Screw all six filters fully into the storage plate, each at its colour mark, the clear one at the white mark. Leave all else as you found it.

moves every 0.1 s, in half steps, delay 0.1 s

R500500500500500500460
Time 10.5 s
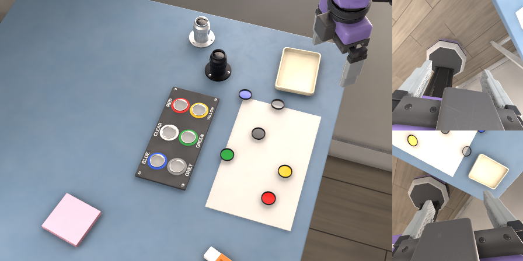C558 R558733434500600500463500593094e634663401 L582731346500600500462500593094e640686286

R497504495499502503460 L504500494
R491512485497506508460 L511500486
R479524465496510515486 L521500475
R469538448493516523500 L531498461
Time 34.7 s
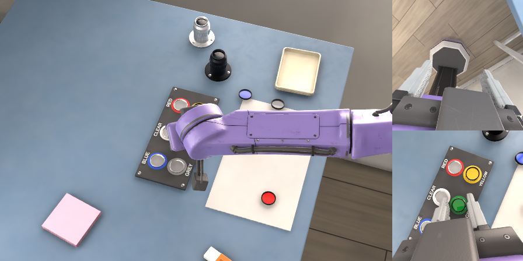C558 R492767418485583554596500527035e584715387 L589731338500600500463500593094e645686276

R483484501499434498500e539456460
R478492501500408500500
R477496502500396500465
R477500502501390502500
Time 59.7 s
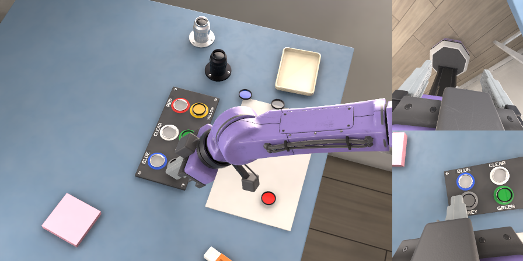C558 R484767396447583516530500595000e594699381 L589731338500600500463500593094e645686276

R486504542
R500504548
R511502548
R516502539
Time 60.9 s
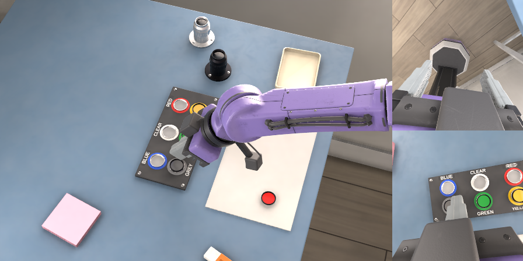C558 R487765405447583516530500595000e596694384 L589731338500600500463500593094e645686276

R499512478
R493512481
R490508483
R492506482
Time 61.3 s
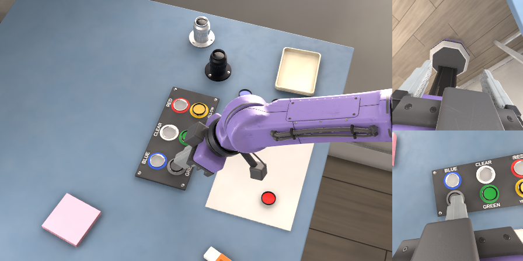C558 R489767401447583517530500595000e597695381 L589731338500600500463500593094e645686276

hold
R493506490
hold
hold
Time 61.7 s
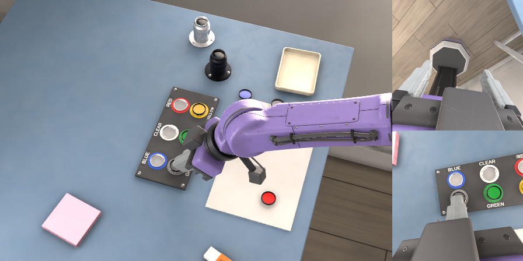C558 R488767399447583517530500595000e596696381 L589731338500600500463500593094e645686276

hold
hold
R503492496
R512480492e516474506
R539468484500496500500e536448507
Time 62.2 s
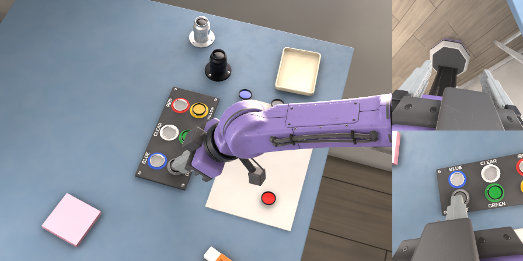C558 R488767399447583517530500595000e597696380 L589731338500600500463500593094e645686276

R561464478500494500500e554430512
R557470480500494500500e545432525
R536484488e524448542
Re502462556
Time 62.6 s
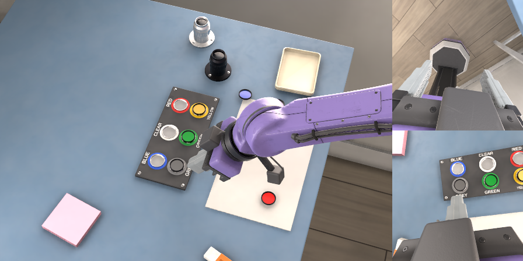C558 R496762396446583515528500596000e603687382 L589731338500600500463500593094e645686276

Re492470563
Re489474567
Re487480568
Re486484570
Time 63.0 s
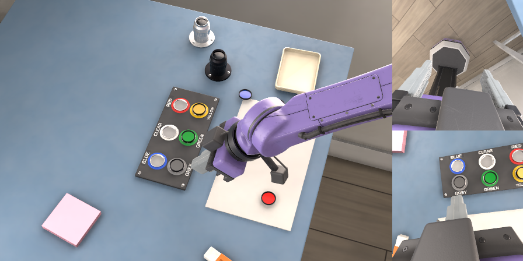C558 R497762396447583515527500596000e603682391 L589731338500600500463500593094e645686276

Re486488570
Re484492574
Re483498576
R500498500e481504582
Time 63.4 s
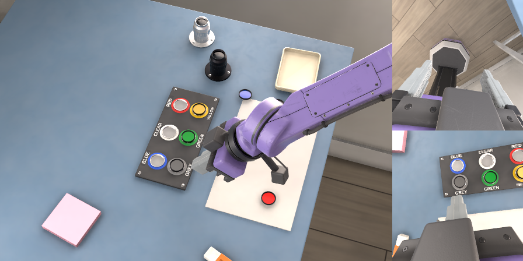C558 R497762396447583515527500596000e600679402 L589731338500600500463500593094e645686276

Re481510586
Re478518590
Re474526591
Re472536592
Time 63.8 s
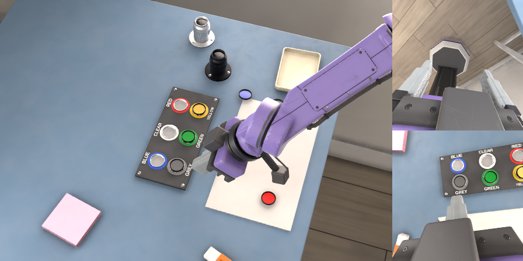C558 R497762395447583515527500596000e597681416 L589731338500600500463500593094e645686276

Re472546590
Re473556588
Re471564584
R500498500501500502540e473572579
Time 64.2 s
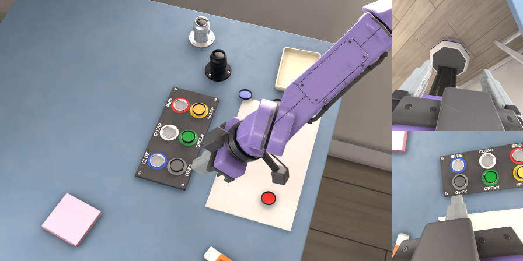C558 R497762395447583515527500596000e592687430 L589731338500600500463500593094e645686276

R527494492501496502500e490550569
R565492479501492502500e512518558
R601490462498488501500e532488549
R622492454498488501500e538474540
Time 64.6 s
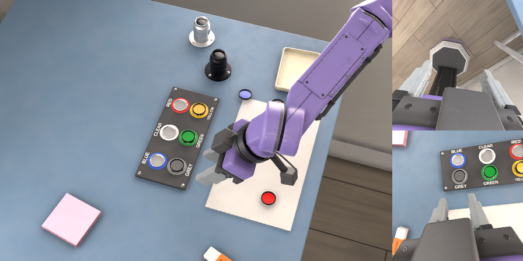C558 R502761394446583514525500597040e590695442 L589732338500600500463500593094e645686276

R622502454500488500500e536474530
R609510460502490499500e530478521
R587518468501492497500e519484513
R562520478499494498500
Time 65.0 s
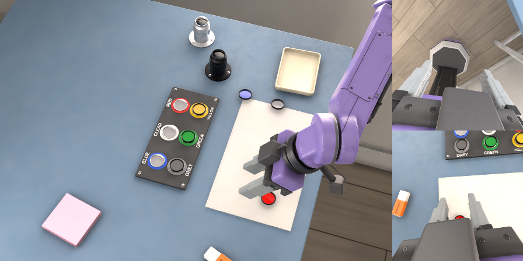C558 R521761387444582510518500598040e596692447 L589731338500600500463500593094e645686276

R540516486
R521510493499498498500
hold
hold
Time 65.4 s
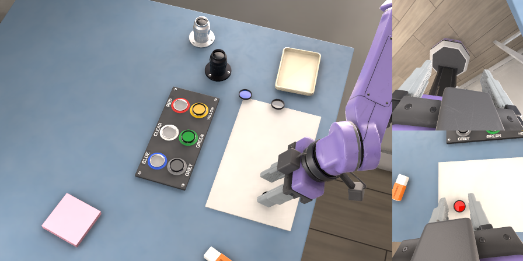C558 R527763384444583509516500599040e597690448 L589731338500600500463500593094e645686276

hold
hold
R498510501
R498520501
R498528501
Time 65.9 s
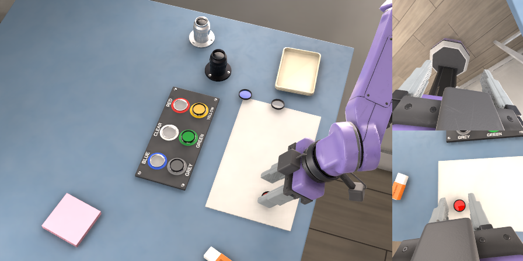C558 R527764384445583509516500599040e597690448 L589731338500600500463500593094e645686276

R498526501
R500518500
R500512500
hold
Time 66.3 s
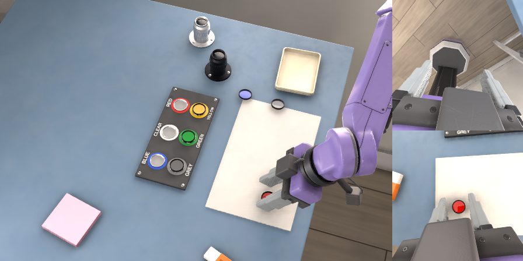C558 R527768385445583509516500599040e596691448 L589731338500600500463500593094e645686276

hold
hold
R500500500500500500482
hold
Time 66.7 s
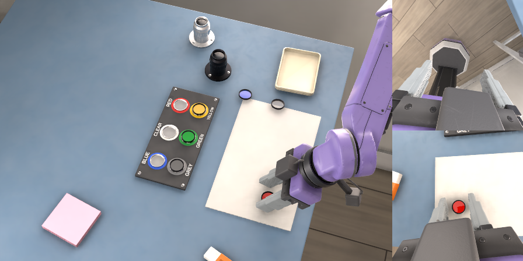C558 R527768385445583509516500599040e596691447 L589731338500600500463500593094e645686276

hold
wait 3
R496486506
R489474514500498500500
R471466538500496500500
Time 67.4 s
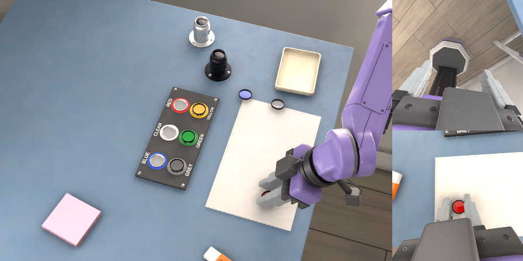C558 R527768385445583509516500599026e596691448 L589731338500600500463500593094e645686276

R454466561e513526547
R433470584500494500500e511538557
R422478598500494500500e510548559
R416484608502492499500e509548553
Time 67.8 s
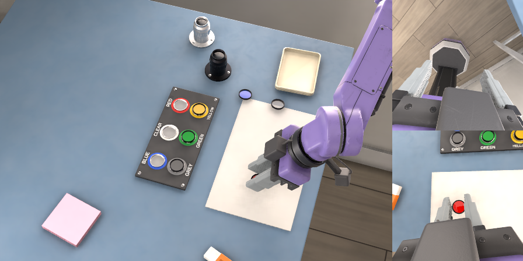C558 R520763392445583507514500599026e598694454 L589731338500600500463500593094e645686276

R415492610503492501500e505548544
R415496610501492502500e503544534
R415500610501494502500e499540527
R413504611501494502500e495538518
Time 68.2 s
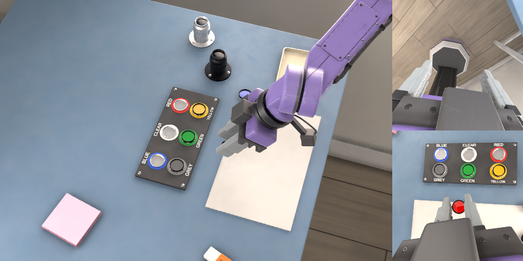C558 R507761409445583505509500600026e599702462 L589731338500600500463500593094e645686276

R414506609501492502500
R421510601
R430510588501494502500
R447512567501496502500
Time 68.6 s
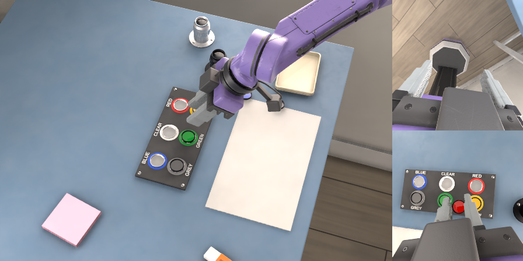C558 R493762427445583503505500600026e598708464 L589731338500600500463500593094e645686276

R462512546501496502500
R479508525
hold
hold
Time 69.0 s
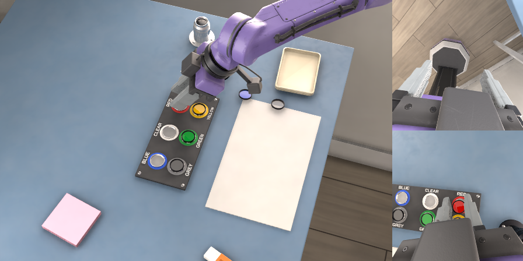C558 R486764436444583502503500600026e595710462 L589731338500600500463500593094e645686276

R500500500
hold
hold
R501508497
R501514497
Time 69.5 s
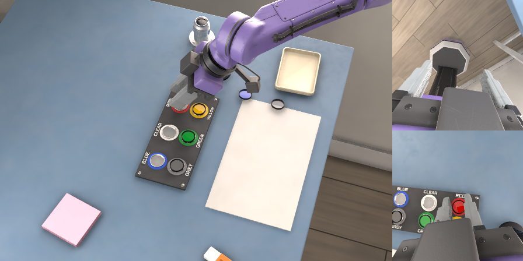C558 R485764436444583502503500600026e595710462 L589731338500600500463500593094e645686276

R502516499
R500514500
R500510500
R500508500
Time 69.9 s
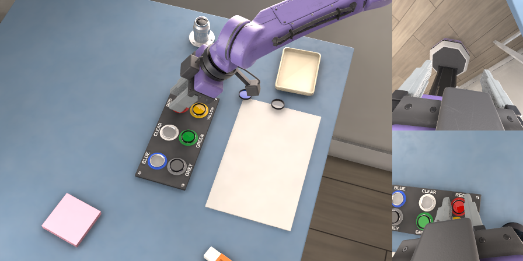C558 R485767436444583502503500600026e595710462 L589731338500600500463500593094e645686276

hold
hold
hold
R499504503499514498500
R499504503499532498500e489490481
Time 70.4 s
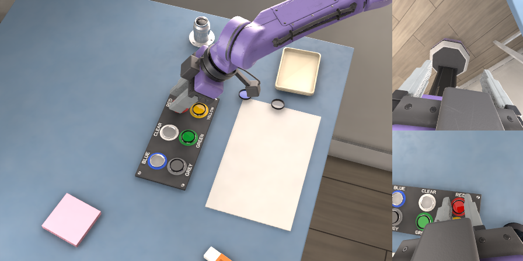C558 R485767436444583502503500600026e595711462 L589731338500600500463500593094e645686276

R501504506499556498500
R502504508500578500500
R502504510500600500500
R505504511502616499500
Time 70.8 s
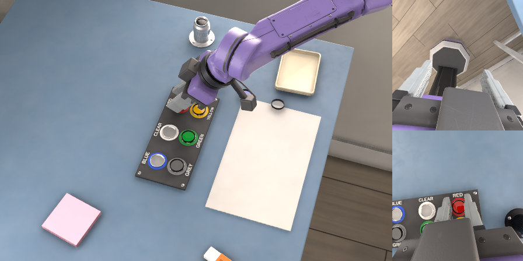C558 R485767437448583518533500594026e592707457 L589731338500600500463500593094e645686276

R507504510502622499500e440496367
R506504508503616501500e441526369
R507502506502594504500
R506502504502570504500
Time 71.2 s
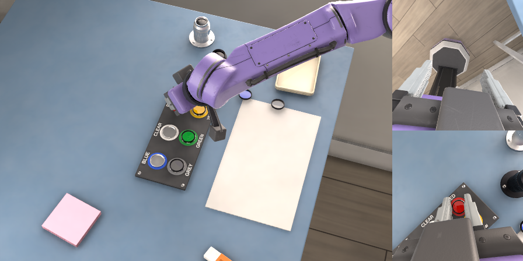C558 R486767438471584546583499555026e583705438 L589732338500600500463500593094e645686276

R504502503502544504500
R503500501501526502510
R501500502501512502509
hold
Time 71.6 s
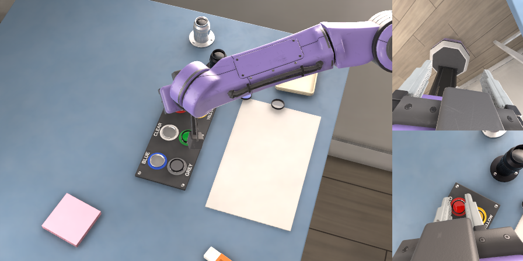C558 R487767439482583553595500533035e579710427 L589731338500600500463500593094e645686276

hold
R501498497
R501490497
R500480500500494500500
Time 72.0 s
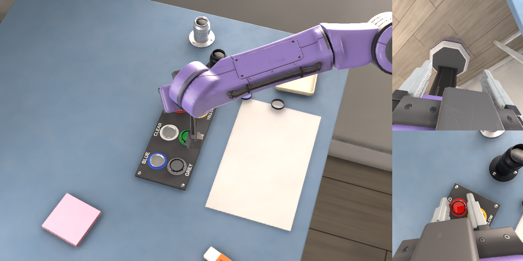C558 R487767439482583553595500532035e579711426 L589731338500600500463500593094e645686276

R492478502500468500500
R484484503500438500500
R478494501500412500500e540462596
R478500499500400500465e544476608
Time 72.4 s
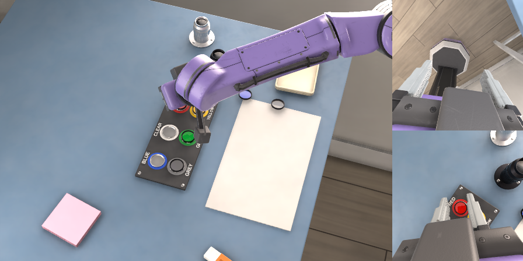C558 R485764439473583549587500549035e581707430 L589732338500600500463500593094e645686276

R477502498500396500500e543500610
R478502495500400500500
R484508494500420500500
R492512497499444503500
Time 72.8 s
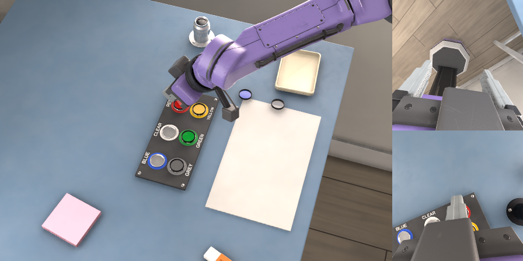C558 R482765439452583527548499588000e587705447 L589731338500600500463500593094e645686276

R501516502501468502500
R510512507
R517508517500494500500
R522504523
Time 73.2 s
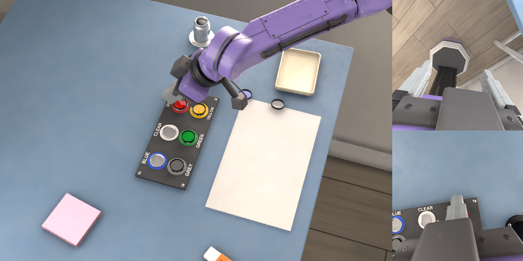C558 R482767439446583517530500595000e590707454 L589731338500600500463500593094e645686276

R529504520
R537504509
R541504494
R537506480
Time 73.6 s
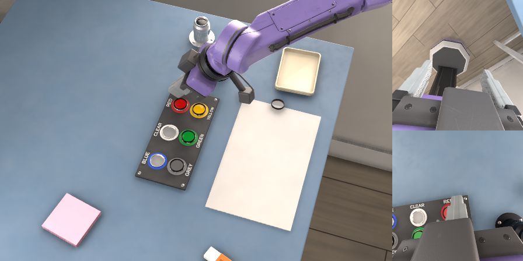C558 R486767442446582517530500595000e593707459 L589731338500600500463500593094e645686276

R523506474e507500510
R508506470
R499506470
R492506473
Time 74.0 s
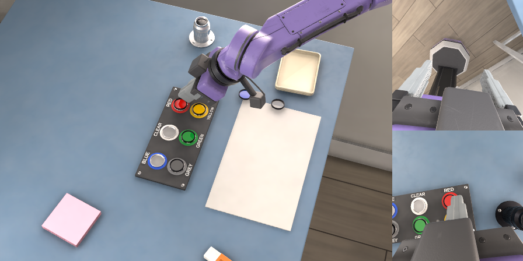C558 R490767439446583517530500595000e596707461 L589731338500600500463500593094e645686276

R490506478
R492506482
R492506488
hold
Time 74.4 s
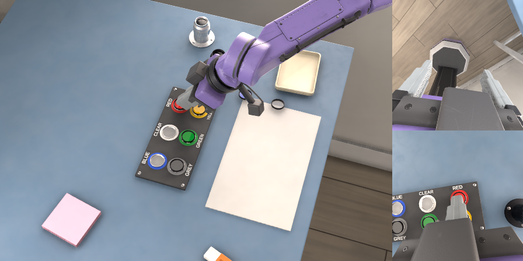C558 R489767435447583517529500596000e594706459 L589731338500600500463500593094e645686276

R496506497
hold
hold
R498506501
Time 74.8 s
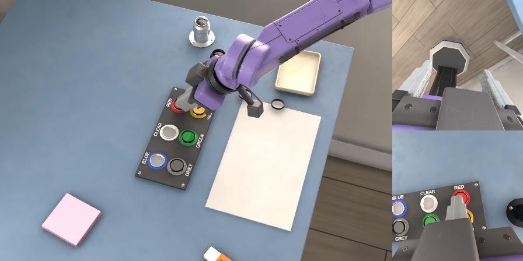C558 R489767434447583517530500596000e593706458 L589731338500600500463500593094e645686276

R497506499
R495506494
R490506487
R477504484
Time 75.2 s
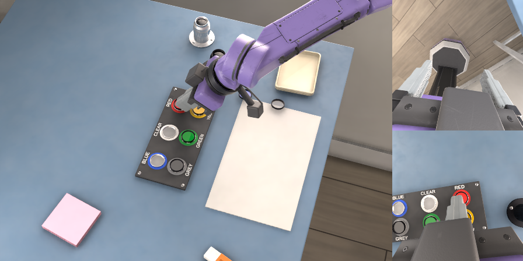C558 R489767434447583517530500596000e593706458 L589731338500600500463500593094e645686276

R466504489
R459504502
R460506519
R474506534
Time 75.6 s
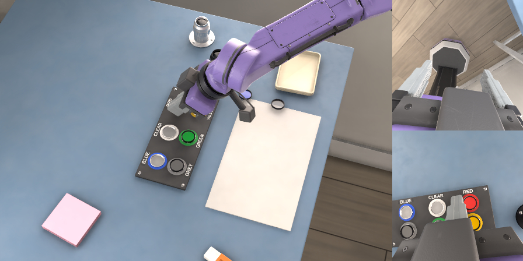C558 R484767431447583516529500596000e590706453 L589731338500600500463500593094e645686276

R491506542
R504504547
R517504550
R526504541e522510538
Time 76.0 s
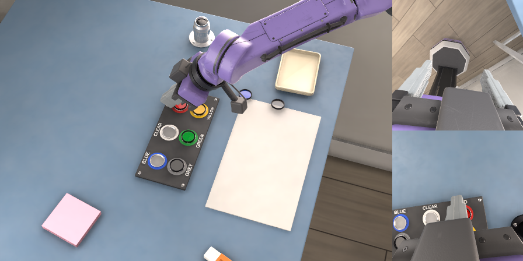C558 R481767437446583516529500596000e590707453 L589732338500600500463500593094e645686276

R535504528
R542504509
R542506491
R532504474
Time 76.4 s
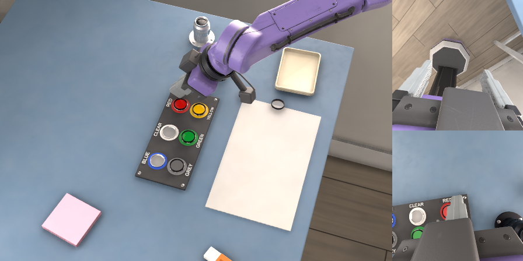C558 R487767442446582517530500595000e594708460 L589731338500600500463500593094e645686276

R515504462
R500504453
R488504450
R479508455
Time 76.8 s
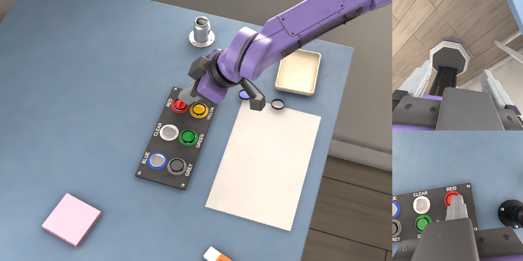C558 R490767437447583517530500596000e595707460 L589731338500600500463500593094e645686276

R474506468
R466504485
R461504503
R463504520
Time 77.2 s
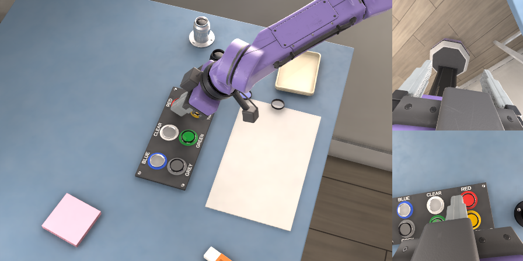C558 R486767431447583517530500596000e591705454 L589731338500600500463500593094e645686276

R473504532
R490504544
R505504548e512514525
R514504549
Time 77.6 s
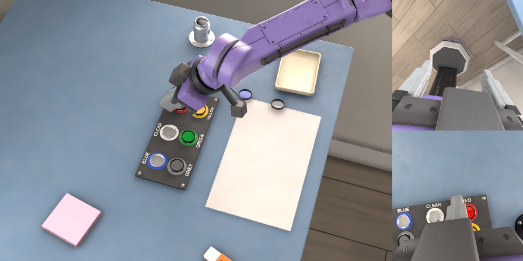C558 R481767435446583516530500596000e589707452 L589732338500600500463500593094e645686276

R516500539
R514494529
R516490521
R524488504
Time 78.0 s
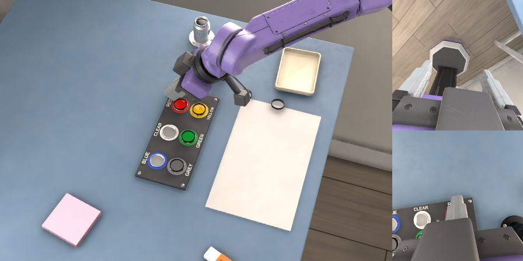C558 R483767441446583517530500595000e592708457 L589731338500600500463500593094e645686276

R534492493
R541498483
R536504479
R521508475
